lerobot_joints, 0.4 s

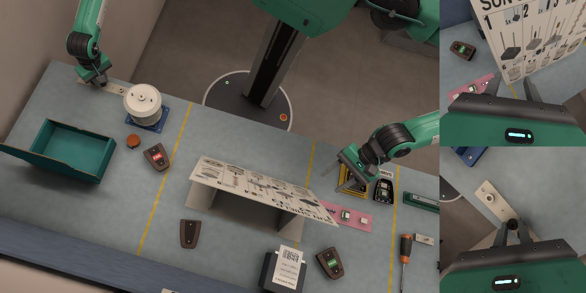R joints 35 60 -51 89 -114 78 -55, 546 -465 28, 0 2 -100, 97 -22 -1, 23. L joints 16 95 -40 131 -123 38 36, 465 397 203, 54 -19 -82, -32 -95 1, 50. Torso joints 777. Base. Camera 849 134 1030, -32 -9 -94, -54 84 11
{"right_j1.pos": 35.0, "right_j2.pos": 59.9, "right_j3.pos": -50.9, "right_j4.pos": 88.8, "right_j5.pos": -113.5, "right_j6.pos": 78.4, "right_j7.pos": -55.0, "right_grip.pos": 21, "left_j1.pos": 15.9, "left_j2.pos": 94.7, "left_j3.pos": -39.8, "left_j4.pos": 131.4, "left_j5.pos": -123.2, "left_j6.pos": 38.3, "left_j7.pos": 35.7, "left_grip.pos": 46, "t1.pos": 776.8, "forward.pos": 0.0, "left.pos": 0.0, "turn_left.pos": 0.0}

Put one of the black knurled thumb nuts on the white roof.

{"right_j1.pos": 35.7, "right_j2.pos": 60.7, "right_j3.pos": -50.5, "right_j4.pos": 90.0, "right_j5.pos": -112.9, "right_j6.pos": 79.6, "right_j7.pos": -54.6, "right_grip.pos": 0, "left_j1.pos": 15.9, "left_j2.pos": 94.7, "left_j3.pos": -39.8, "left_j4.pos": 131.4, "left_j5.pos": -123.2, "left_j6.pos": 38.3, "left_j7.pos": 35.7, "left_grip.pos": 46, "t1.pos": 776.9, "forward.pos": -0.1, "left.pos": -0.1, "turn_left.pos": 0.0}
